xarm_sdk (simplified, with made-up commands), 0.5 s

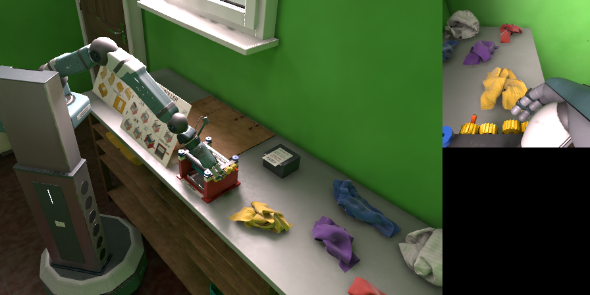R -83 -722 1002, 43 -42 -80, -84 -52 -17, 55, tips 15 12 124, 21 82 125, 4 82 125. Base. Camera -1137 -915 1890, 79 14 -59, 19 -98 2
arm.set_servo_cartesian([-83.2, -722.0, 1002.5, -167.7, -34.8, -65.1])
arm.set_gripper_position(490)
arm.move_thumb(14.5, 11.7, 124.0)
arm.move_index(20.9, 81.9, 125.4)
arm.move_middle(3.9, 82.2, 124.9)
base.move(0.0, 0.0, 0.0)

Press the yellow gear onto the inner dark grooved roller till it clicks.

arm.set_servo_cartesian([-75.8, -725.6, 986.7, -166.6, -36.3, -67.4])
arm.set_gripper_position(489)
arm.move_thumb(14.7, 11.5, 124.0)
arm.move_index(20.8, 81.7, 125.3)
arm.move_middle(3.9, 82.5, 124.8)
